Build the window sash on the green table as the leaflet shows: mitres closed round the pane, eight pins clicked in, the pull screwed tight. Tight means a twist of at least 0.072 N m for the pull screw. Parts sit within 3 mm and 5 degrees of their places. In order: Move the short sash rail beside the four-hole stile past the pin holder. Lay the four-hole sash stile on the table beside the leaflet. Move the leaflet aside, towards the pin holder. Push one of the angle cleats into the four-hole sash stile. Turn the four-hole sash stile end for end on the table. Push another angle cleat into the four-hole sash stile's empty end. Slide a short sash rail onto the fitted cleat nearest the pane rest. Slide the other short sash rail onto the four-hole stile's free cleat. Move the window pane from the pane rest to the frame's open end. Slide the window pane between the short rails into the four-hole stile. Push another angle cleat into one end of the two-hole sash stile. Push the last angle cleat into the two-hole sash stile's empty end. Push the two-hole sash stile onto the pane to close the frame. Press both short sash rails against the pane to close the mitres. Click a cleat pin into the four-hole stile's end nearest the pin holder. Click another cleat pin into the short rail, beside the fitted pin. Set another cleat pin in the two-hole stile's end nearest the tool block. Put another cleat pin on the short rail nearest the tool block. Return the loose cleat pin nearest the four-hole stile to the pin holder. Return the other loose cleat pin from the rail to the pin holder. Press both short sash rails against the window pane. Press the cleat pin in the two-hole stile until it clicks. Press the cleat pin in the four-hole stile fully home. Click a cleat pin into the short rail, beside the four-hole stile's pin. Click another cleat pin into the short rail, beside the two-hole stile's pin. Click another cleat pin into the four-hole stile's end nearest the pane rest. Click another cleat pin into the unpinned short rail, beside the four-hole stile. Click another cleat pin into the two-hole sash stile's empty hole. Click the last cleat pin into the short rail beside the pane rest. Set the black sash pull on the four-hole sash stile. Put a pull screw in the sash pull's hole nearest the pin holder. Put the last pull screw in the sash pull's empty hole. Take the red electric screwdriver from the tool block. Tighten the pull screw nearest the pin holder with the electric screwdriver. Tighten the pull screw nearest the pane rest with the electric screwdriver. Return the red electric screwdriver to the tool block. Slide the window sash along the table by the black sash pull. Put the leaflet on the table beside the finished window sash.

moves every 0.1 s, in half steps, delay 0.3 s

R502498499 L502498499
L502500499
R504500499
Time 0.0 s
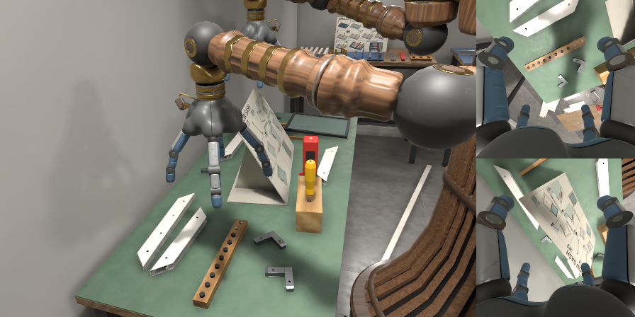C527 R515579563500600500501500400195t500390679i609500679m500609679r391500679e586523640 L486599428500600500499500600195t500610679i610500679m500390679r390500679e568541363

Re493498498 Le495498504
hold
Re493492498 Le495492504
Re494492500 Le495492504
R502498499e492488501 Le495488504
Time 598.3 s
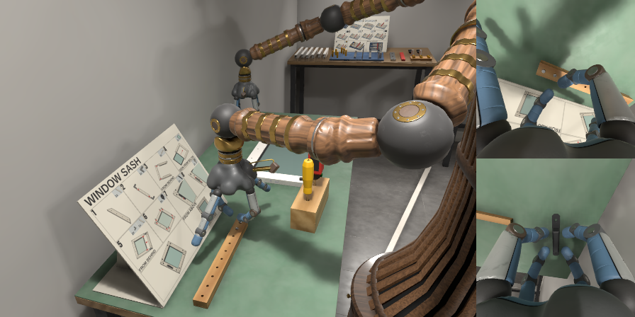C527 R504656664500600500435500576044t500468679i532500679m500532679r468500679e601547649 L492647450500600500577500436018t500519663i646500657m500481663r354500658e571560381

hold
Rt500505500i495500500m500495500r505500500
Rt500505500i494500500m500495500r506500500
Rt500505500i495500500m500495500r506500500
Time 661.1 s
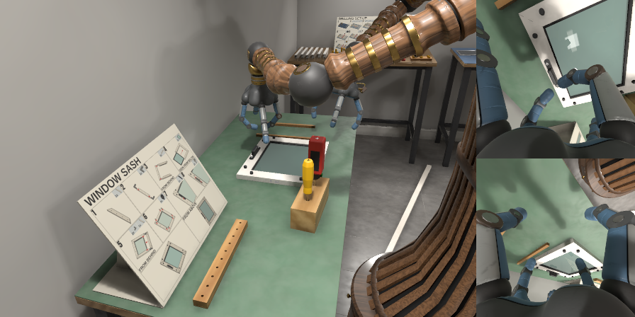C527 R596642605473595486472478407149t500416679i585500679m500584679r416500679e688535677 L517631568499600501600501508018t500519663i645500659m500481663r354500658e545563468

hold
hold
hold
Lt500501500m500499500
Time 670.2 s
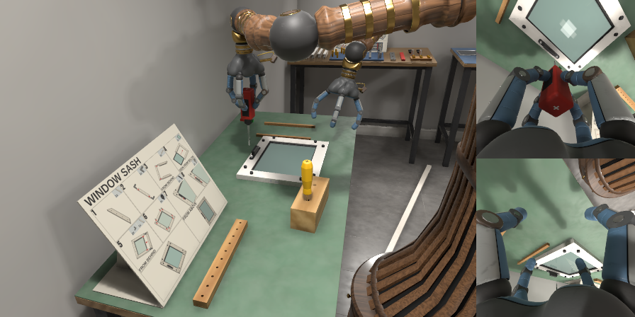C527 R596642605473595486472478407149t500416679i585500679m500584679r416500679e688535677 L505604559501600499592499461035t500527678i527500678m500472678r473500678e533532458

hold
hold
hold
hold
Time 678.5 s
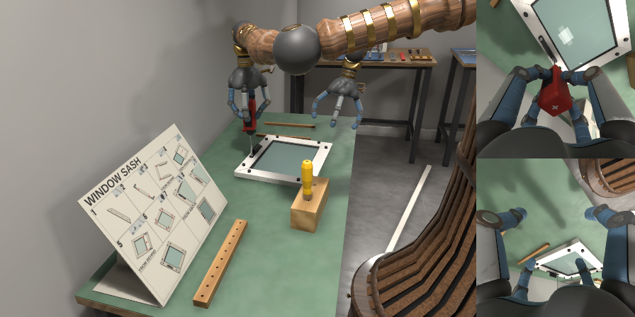C527 R596642605473595486472478407149t500416679i585500679m500584679r416500679e688535677 L506613556502600500598498481035t500527678i529503679m504472678r474497677e535539456

Lt498472483i458504472m502540473
Lt498472483
Lt498472483i458503472r537497474
L502494498t498472483m501540473
L502498498t499472483
L502500496t499472483i458502473r537498475
L502498496t499472483m501540473
L502498496498504500500t499472483m500540473
L504492498
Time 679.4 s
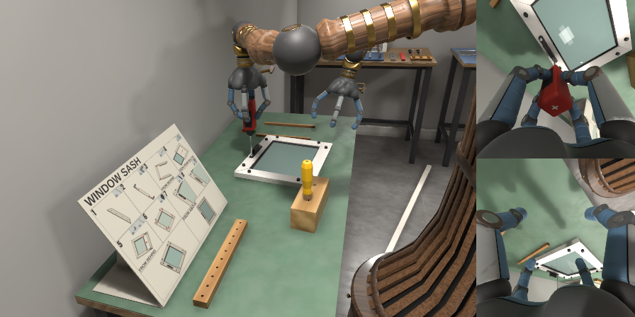C527 R596642605473595486472478407149t500416679i585500679m500584679r416500679e688535677 L506614556502600500598498481035t500527678i529502679m504472678r474497677e535539456

L504492498498510500500
L502494498500516500500t499472483i458501472r537499474e499492510
L502494496500512500500
hold
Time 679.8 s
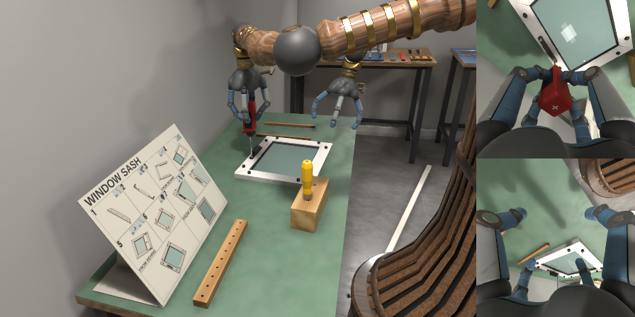C527 R596642605473595486472478407149t500416679i585500679m500584679r416500679e688535677 L506614556502600500598498479035t500527678i528502679m503472678r474498677e535539456

hold
hold
hold
L502492496
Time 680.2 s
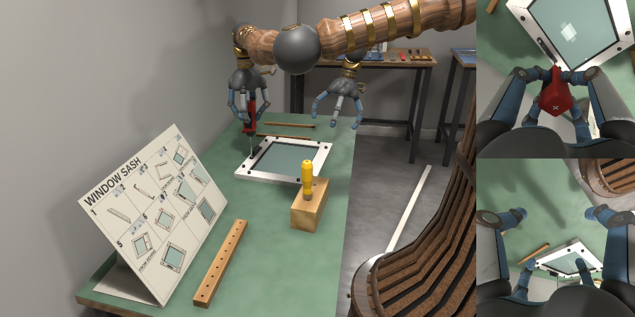C527 R596642605473595486472478407149t500416679i585500679m500584679r416500679e688535677 L506615556502600500596498473035t500527678i528501679m501472678r473499678e535539456

L502488496498504500500
L502486498
L502484498
hold
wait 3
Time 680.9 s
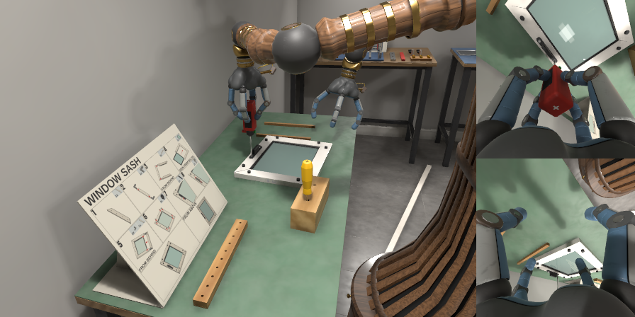C527 R595642605473595486472478407149t500416679i585500679m500584679r416500679e688535677 L506614556502600499596498473035t500527678i528501678m501472678r473499678e535538456

hold
Lt499472483i458501473m502539474r538498474
hold
L504494496
hold
L502496498
hold
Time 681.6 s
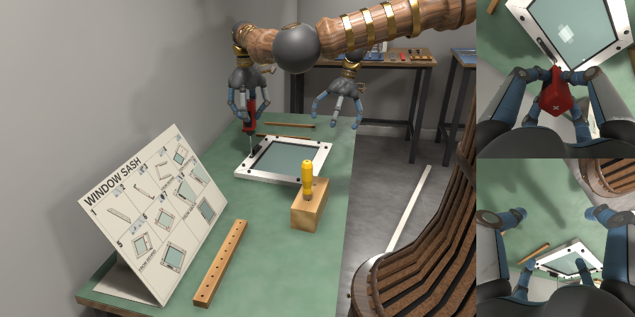C527 R596642605473595486472478407149t500416679i585500679m500584679r416500679e688535677 L506613556502600499596498472035t500527678i528501679m501472678r473499678e535538456

L502494496500500500500
L504492496500498500500
L504492496498496500500m501540474r538499474
L502490498498496500500
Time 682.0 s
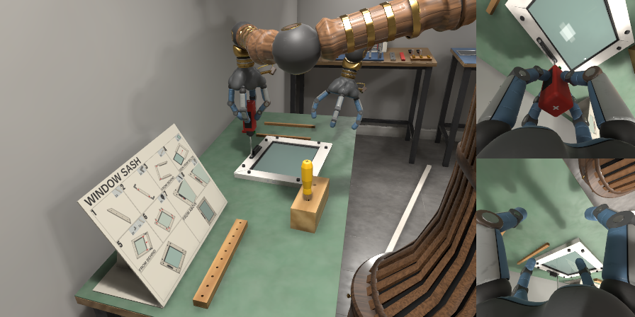C527 R596642605473595486472478407149t500416679i585500679m500584679r416500679e688535677 L506614556502600499596498472035t500527678i528501679m501472678r473499678e535538456

L502492498500496500500
Li458499472m500540473r538500474
L502498496500504500500
L502498498500506500500
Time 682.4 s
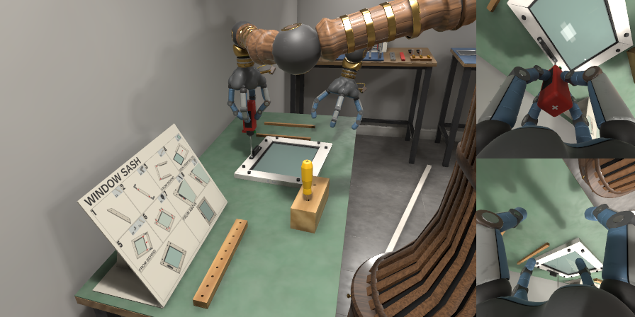C527 R596642605473595486472478407149t500416679i585500679m500584679r416500679e688535677 L506613556502600499597498476035t500527678i528501679m502472678r474499678e535539456

L502496498500508500500
L502496498500508500500
L502496496500506500500
L502496496500506500500i458499472m499540473r538501474
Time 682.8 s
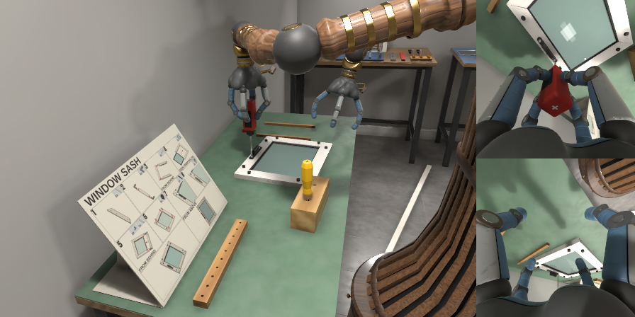C527 R596642605473595486472478407149t500416679i585500679m500584679r416500679e688535677 L506614556502600499596497473035t500527678i528501679m502472678r474499678e535539456

L502496498500508500500e499494508
Le499494508
hold
hold
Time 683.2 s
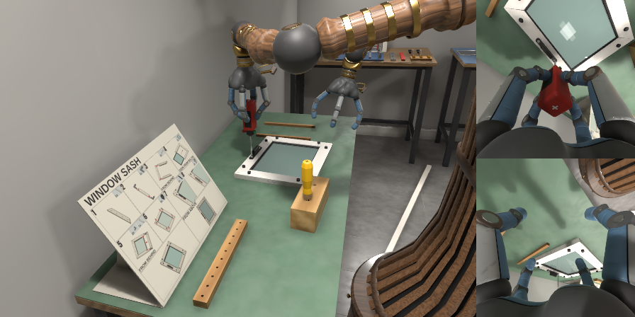C527 R596642605473595486472478407149t500416679i585500679m500584679r416500679e688535677 L506614556502600499595497468035t500527678i528501679m502472678r473499678e535538456

hold
hold
Li458498472m498540473r538502474
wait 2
L502478498
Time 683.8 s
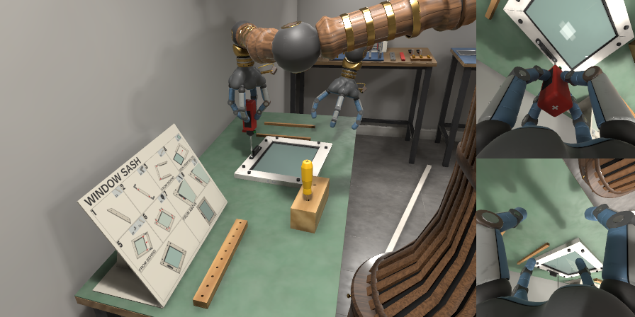C527 R596642605473595486472478407149t500416679i585500679m500584679r416500679e688535677 L506614556502600499594497467035t500527678i528501679m501472678r473499678e535538457

L504462502
L513464519500502502500
L522482537500504502500e501488540
L525492551500506500500e503490552
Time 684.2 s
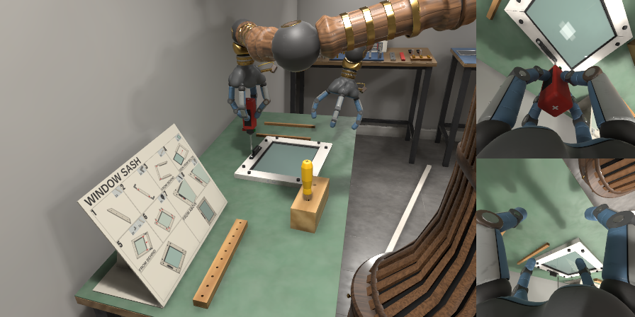C527 R596642605473595486472478407149t500416679i585500679m500584679r416500679e688535677 L506611557502600499594497467035t500527678i528500679m501472678r473499678e534537457

L527494554e506496558
L528496556500504500500e508496560
L525498551500506502500
L520506535
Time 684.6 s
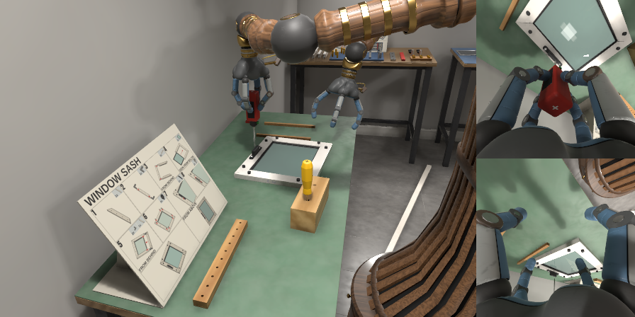C527 R596642605473595486472478407149t500416679i585500679m500584679r416500679e688535677 L511608566502600499593498464035t500527678i528500679m501472678r473499678e534534463

L513514517
L506510506502500500500
L502502500
hold
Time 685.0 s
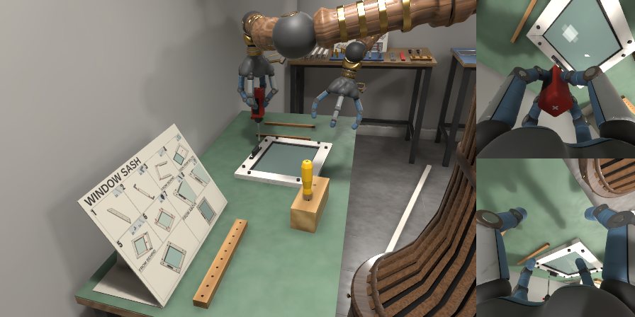C527 R596642605473595486472478407149t500416679i585500679m500584679r416500679e688535677 L515609576502600498592498461035t500527678i528500679m501472678r473499678e536534474

hold
hold
hold
hold
L502500494
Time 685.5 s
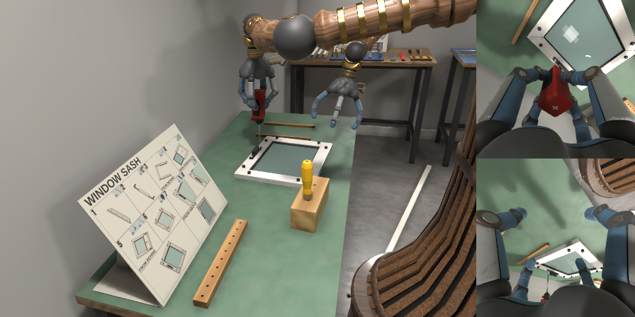C527 R596642605473595486472478407149t500416679i585500679m500584679r416500679e688535677 L516611577502600499592498461035t500527678i528500679m501472678r473499678e536535475

L502504494502500500500
L500504494
L500502494502500502500i458497472r538502474
L502500496
hold
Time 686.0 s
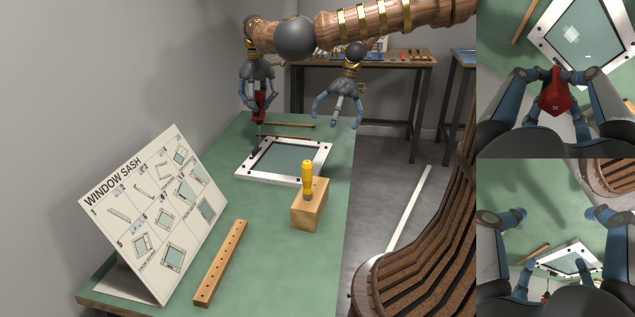C527 R596642605473595486472478407149t500416679i585500679m500584679r416500679e688535677 L515612576502600500592498461035t500527678i528500679m501472678r473499678e537536474

L502496498
hold
hold
hold
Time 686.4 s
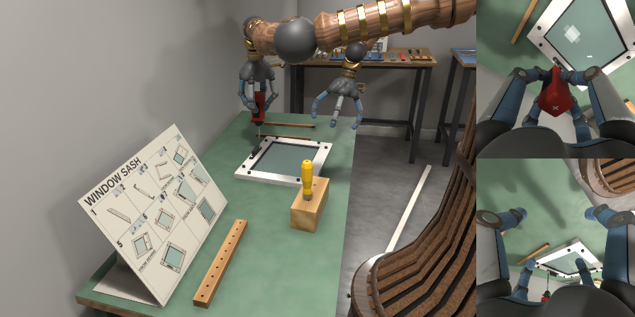C527 R596642605473595486472478407149t500416679i585500679m500584679r416500679e688535677 L515612576501600500592499461035t500527678i527500679m500472678r473500678e536537473

hold
L502498496
L502502496
L504504496
L504504498
L502504498
L502508498
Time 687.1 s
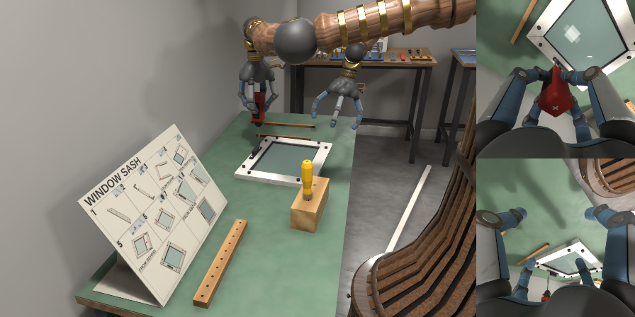C527 R596642605473595486472478407149t500416679i585500679m500584679r416500679e688535677 L515613576501600500592499461035t500527678i527500679m500472678r473500678e537537473

L502510498
hold
L502512496
hold
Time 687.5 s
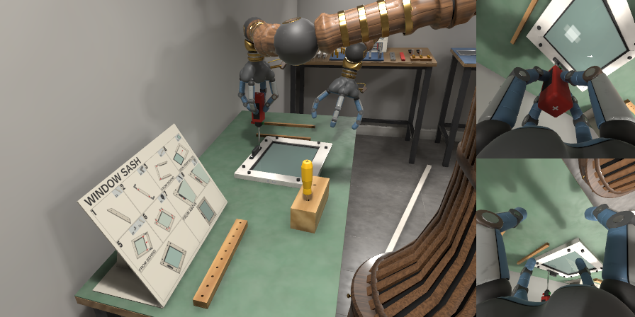C527 R596642605473595486472478407149t500416679i585500679m500584679r416500679e688535677 L515614576501600500592499461035t500527678i527499678m500472678r473500678e537537473

L502512496i459499472m501540473r539501473
L502514496
hold
L502514496
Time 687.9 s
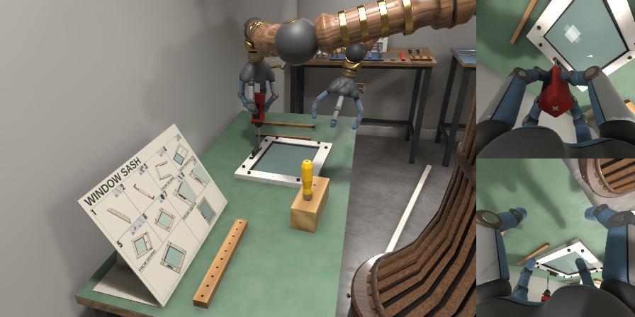C527 R596642605473595486472478407149t500416679i585500679m500584679r416500679e688535677 L515614576501600500592499461035t500526678i527499678m499472678r473500678e537538473

hold
hold
hold
hold
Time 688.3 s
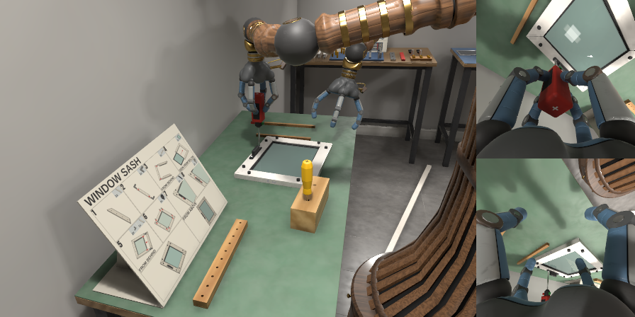C527 R596642605473595486472478407149t500416679i585500679m500584679r416500679e688535677 L515614576501600500592499461035t500526678i527500678m500472678r473500677e537538474

hold
hold
hold
hold
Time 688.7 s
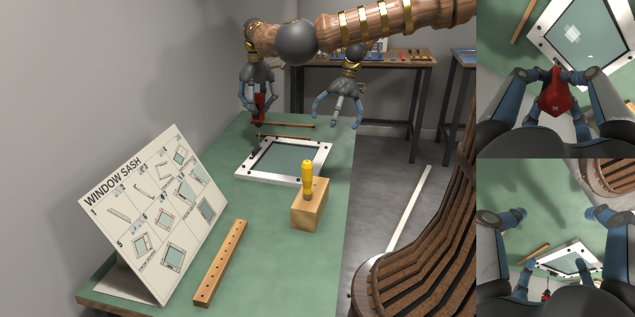C527 R596642605473595486472478407149t500416679i585500679m500584679r416500679e688535677 L515614576501600500592499461035t500526678i527500678m500472678r473500678e537538474

Li459500473r539500474
hold
hold
hold
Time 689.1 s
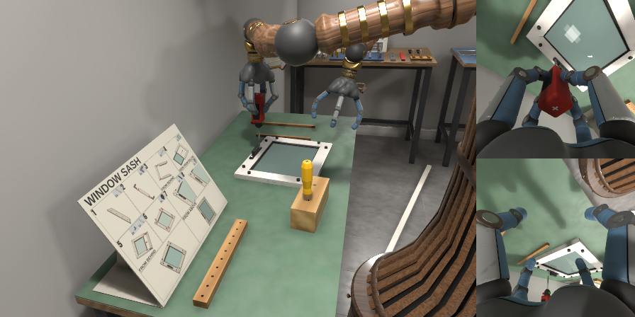C527 R596642605473595486472478407149t500416679i585500679m500584679r416500679e688535677 L515614576501600500592499461035t500526678i527500678m500472678r473500677e537538474

hold
hold
hold
hold
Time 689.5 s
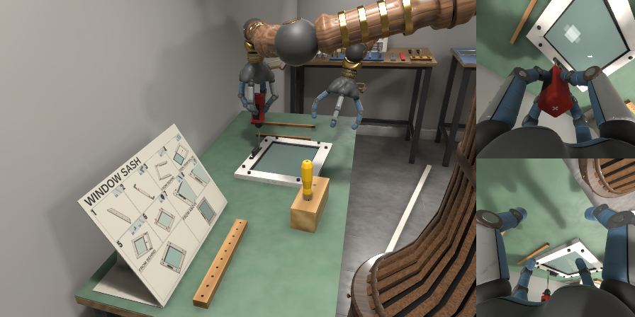C527 R596642605473595486472478407149t500416679i585500679m500584679r416500679e688535677 L515614576501600500592499461035t500526678i527500678m500472678r473500678e537538473

hold
hold
hold
hold
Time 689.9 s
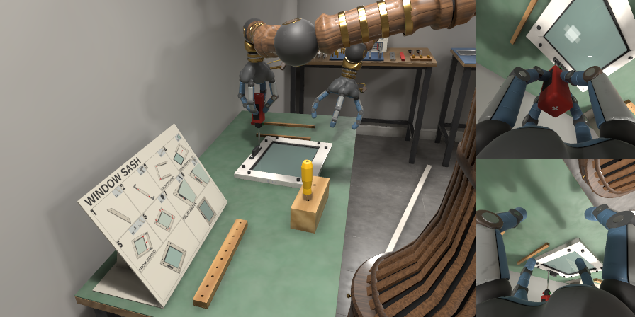C527 R596642605473595486472478407149t500416679i585500679m500584679r416500679e688535677 L515614576501600500592499461035t500526678i527500678m500472678r473500678e537538473

hold
hold
hold
hold
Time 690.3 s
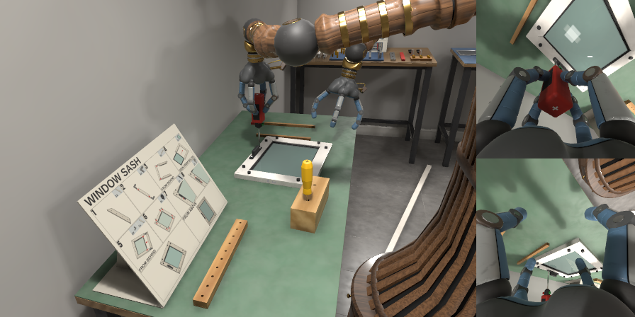C527 R596642605473595486472478407149t500416679i585500679m500584679r416500679e688535677 L515615576501600500592499461035t500526678i527500678m500472678r473500678e537538473

hold
hold
hold
hold
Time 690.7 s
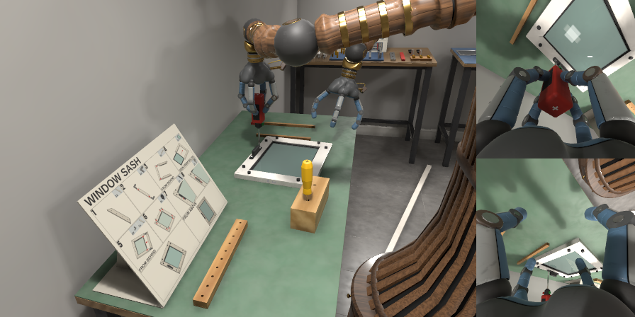C527 R596642605473595486472478407149t500416679i585500679m500584679r416500679e688535677 L515615576501600500592499461035t500526678i527500678m500472678r473500678e537538473

hold
hold
hold
Lm503540473r539499473
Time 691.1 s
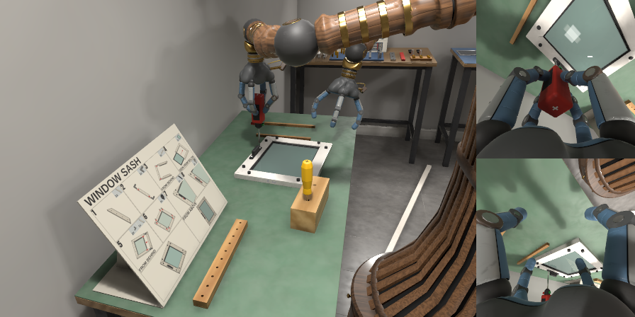C527 R596642605473595486472478407149t500416679i585500679m500584679r416500679e688535677 L515615576501600500592499461035t500526678i527500678m500472678r473500678e537538473

hold
Li462504474m508540473r541495473
Li463507474m511540473r541493472
Li464510475m515540473r542491472
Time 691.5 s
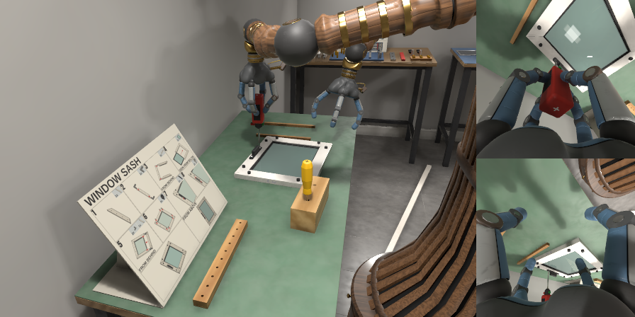C527 R596642605473595486472478407149t500416679i585500679m500584679r416500679e688535677 L515615576501600500593499462035t500526678i525496678m494472678r471503678e537538474

L502506496r542490472
hold
Lt499473484i464511475m516540473r543489472
Lt499473484i464512475m517540473r543488472
hold
Lt499473484i464513475m518540473r543487472
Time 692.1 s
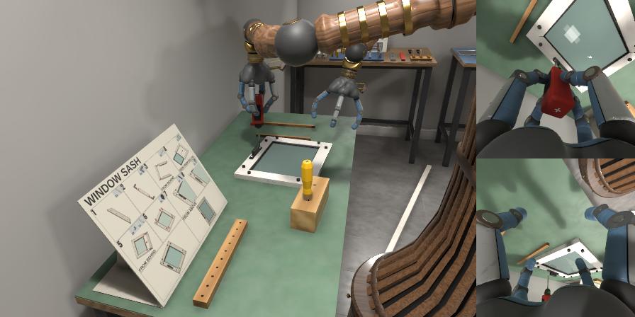C527 R596642605473595486472478407149t500416679i585500679m500584679r416500679e688535677 L515615576501600500593499463034t500526678i523495677m492472678r470504678e537538474

Lt499473484i464514475r543486472
Lt498473484m519540473r543486471
L504506496500504500500t498473484i464515475r543485471
L504504496500500500500t498473484m519540473
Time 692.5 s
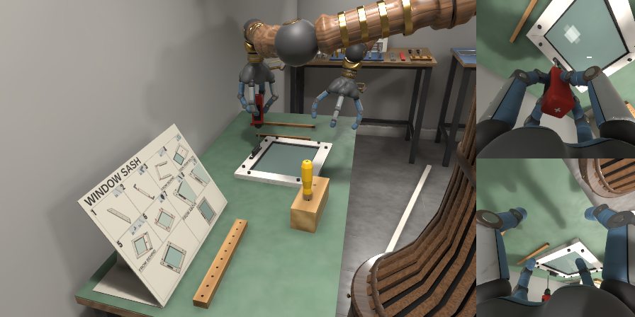C527 R596642605473595486472478407149t500416679i585500679m500584679r416500679e688535677 L515615576501600500593499464034t500526678i524495677m492472678r470504678e537538474

L504502498500496500500t498473483i464516474m519540472r543484470
L504500498502492500500t498473483m519540472e500500502
L504498498502492500500t498473483e500500502
L504498498500492500500t498473483m517540472e500496506
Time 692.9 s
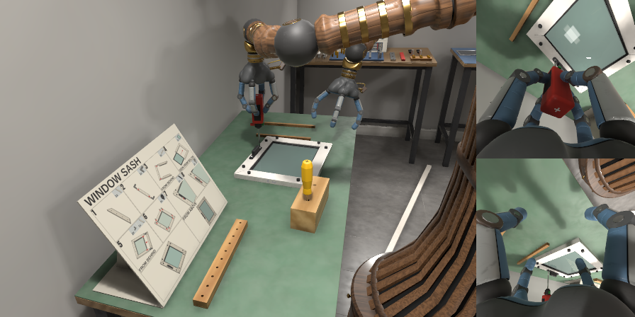C527 R596642605473595486472478407149t500416679i585500679m500584679r416500679e688535677 L515615576501600500594499467035t500526678i524497678m494472678r470503678e537538474

L504496498500494500500t498473483e501498508
L504494498500498500500t498473483i461513473r541487471
L502494496500500500500t498473484i460511473m512540473
L502492496500500500500t498473483r539489472
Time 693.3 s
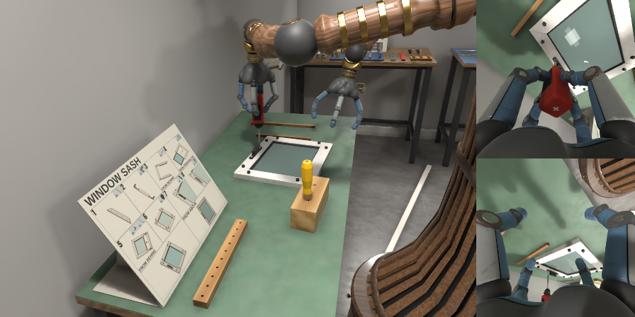C527 R596642605473595486472478407149t500416679i585500679m500584679r416500679e688535677 L515615576501600500598499478035t500526678i527500678m500472678r472500678e537538473

L502492496498500500500t498473483i458508472m507540473r537491473
L502492496498498500500t498473483m505540473r536493474
L502492498498498502500t498473483i457505472m502540473
L502492498498498502500t498473483i457503472m500540473r535496475
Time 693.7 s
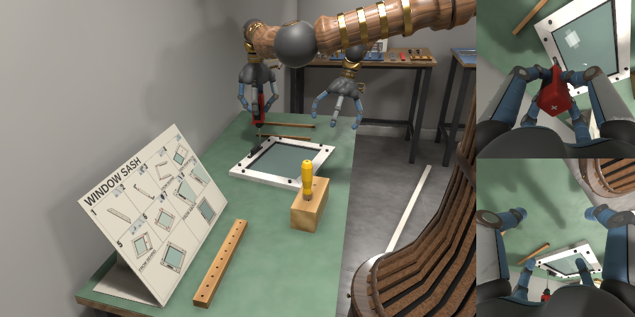C527 R596642605473595486472478407149t500416679i585500679m500584679r416500679e688535677 L515615576502600501598499482035t500526678i529504679m506472678r475496677e537539473

Lt498473483i457502472r534497475
L502492496498498500500t498473483m499540473
Lt499473483i457501472m498540473r534498475
Lt499473483i456500472m497540473r534499476
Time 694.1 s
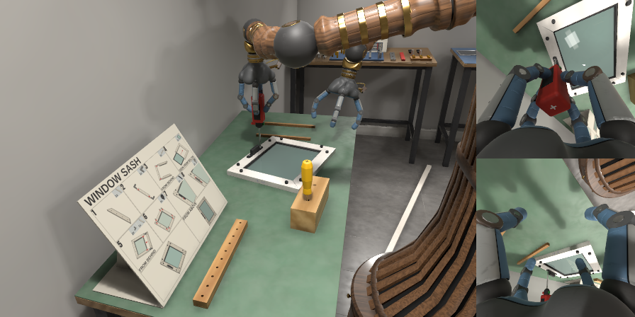C527 R596642605473595486472478407149t500416679i585500679m500584679r416500679e688535677 L515615576502600501599499486034t500526678i530505679m508472678r476495677e537539473

hold
Lt499473483i456498472m496540473r534501476
hold
Lt499473484i456497472m495540474r534502477
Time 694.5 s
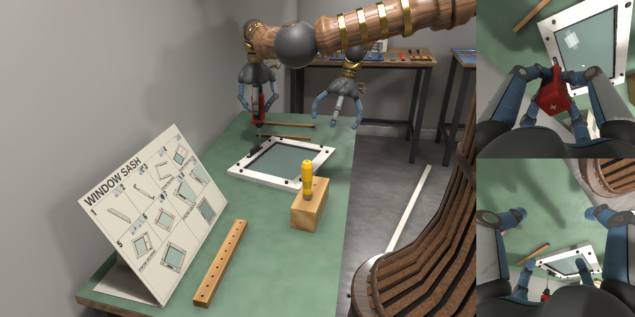C527 R596642605473595486472478407149t500416679i585500679m500584679r416500679e688535677 L515615576502600501599498487034t500526678i530505679m508472678r476495677e537539473

hold
Li456496471m494540473r534503477
hold
L502484498
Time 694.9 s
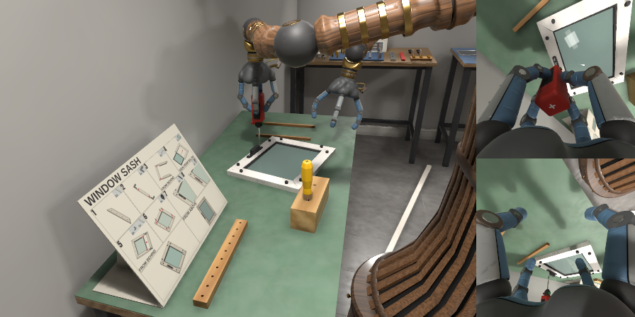C527 R596642605473595486472478407149t500416679i585500679m500584679r416500679e688535677 L515614576502600500599498487035t500526678i530504679m507472678r476495676e537539473

L502464498i456495471m494540473r534504477
L507456482
L517460455502498502500i456495471m493540473r534504477e489486455
L529468426i455495470e487492427
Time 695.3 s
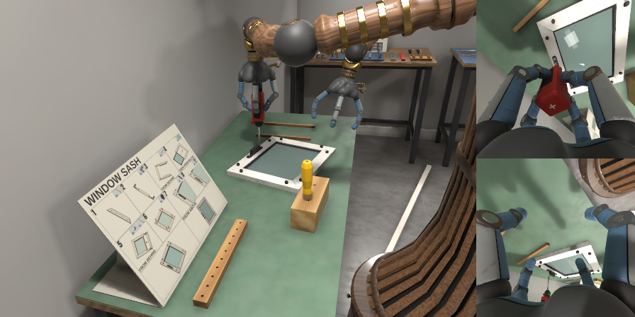C527 R596642605473595486472478407149t500416679i585500679m500584679r416500679e688535677 L515612576502600500599498486035t500526678i530503679m506472678r476496677e537538473

L538478399502498500500e492504402
L543484387502498498500r536503475e499514390
L543484385e505512389
L545486385500498498500e511510391
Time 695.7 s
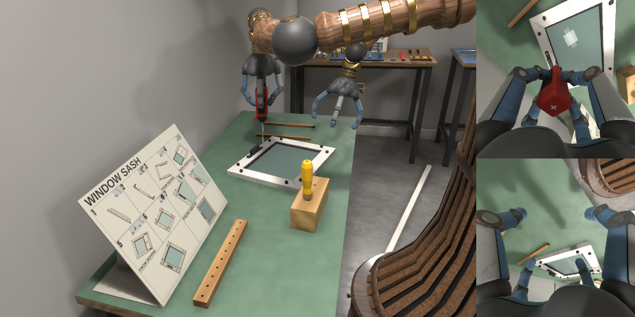C527 R596642605473595486472478407149t500416679i585500679m500584679r416500679e688535677 L520605565500600501599500487035t500526678i528501679m502472678r474498677e535535463

L545486385500496498500i458498471m500540473r538501474e517508391
L545486385e523506392
L545486385500498496500e531508392
L545486385500498496500e537504391
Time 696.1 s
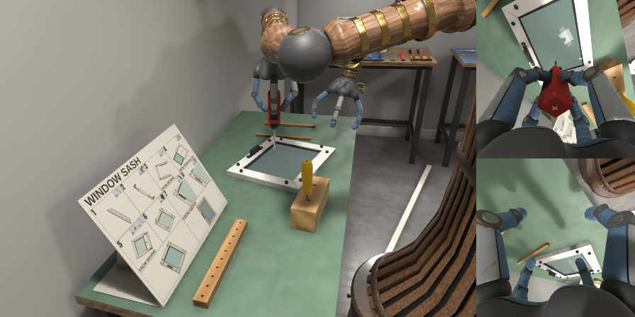C527 R596642605473595486472478407149t500416679i585500679m500584679r416500679e688535677 L529602539500600503599501489035t500526678i527499679m499472678r473500678e536538436

L545486385500498498500e543500393
L545486385500498498500e551500393
L545486385e561502390
L543486389500496496500e568498396
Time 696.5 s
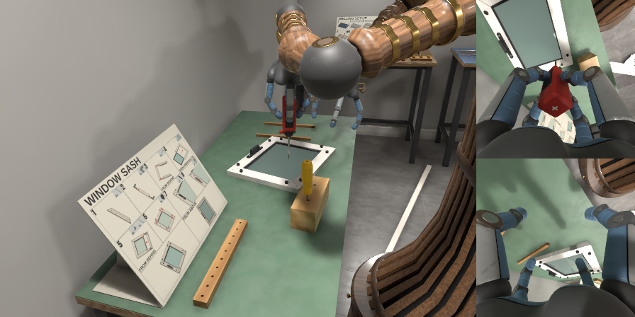C527 R596642605473595486472478407149t500416679i585500679m500584679r416500679e688535677 L539599515500600504600500491035t500526678i527499679m499472678r473500678e543539411

L539488395e570494403
L533498416500498498500
L521512447
L510516473i459499471m502540473r539499474
